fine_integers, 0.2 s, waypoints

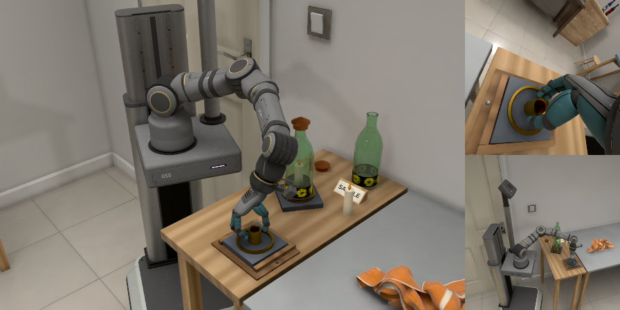R 534 105 53, 3 22 -98, -13 -97 -22, 37, tips 12 13 105, 20 62 105, 5 62 106. Base. Camera 1392 -170 774, -84 23 -50, 28 96 -4
53440,10536,5316,-29160,1943,-210,3672,1241,1276,10453,2042,6196,10538,549,6220,10557,0,0,0

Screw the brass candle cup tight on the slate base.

53584,10439,5372,-28459,-7333,780,3933,1244,1231,10451,2041,6463,10532,547,6479,10555,8,-3,0
